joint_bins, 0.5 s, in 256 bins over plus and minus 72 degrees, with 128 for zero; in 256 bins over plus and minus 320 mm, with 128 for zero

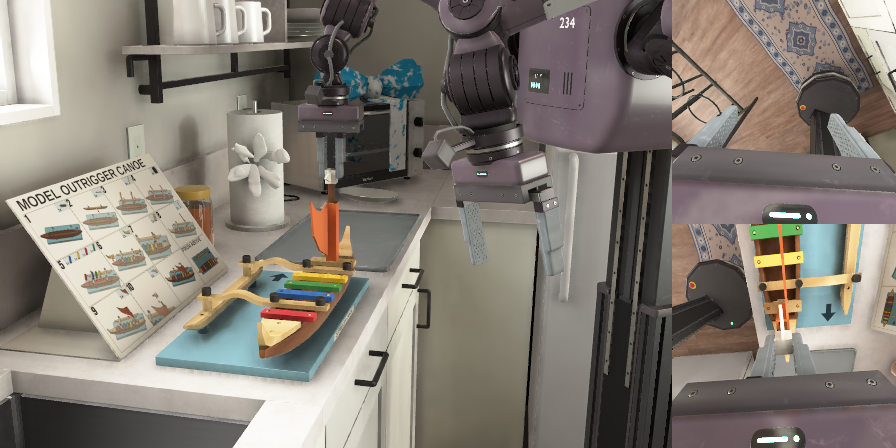R joints -48 140 44 114 -63 23 -80, 451 -211 242, 0 0 -100, 83 -55 0, 19. L joints 132 50 -142 105 -80 23 144, 426 349 233, -18 12 -98, 19 -97 -16, 110. Torso joints 890. Base. Camera 904 1062 487, -33 -91 -25, -94 34 0

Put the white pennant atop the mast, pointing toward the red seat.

126 128 127 129 130 126 129 36 128 128 128 128 128 128 128 255 128 128 128 128
